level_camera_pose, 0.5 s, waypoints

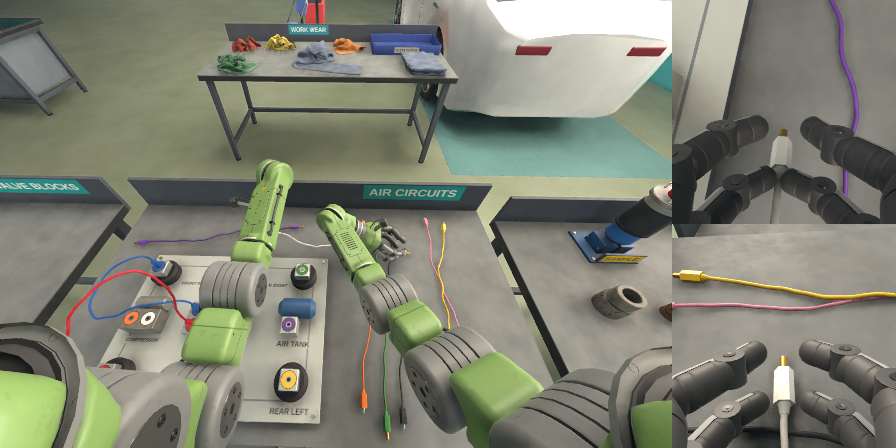R 208 677 442, 87 48 -7, -8 0 -100, 19, tips 18 -18 147, 18 18 147, -18 18 146, -18 -18 147. L -273 642 479, -46 89 -6, -12 0 99, 19, tips 18 17 147, 18 -18 147, -18 -12 147, -18 5 144. Base. Camera 713, 0 78 63, 100 0 0
R552669361587548493492500400019t500500500i500500500m500500500r500500500 L432660370454589494488500599019t500500500i500500500m500500500r500500500 B500500500

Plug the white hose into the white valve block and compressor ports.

R552672360587548493492500400020 Lm500513494r500484492
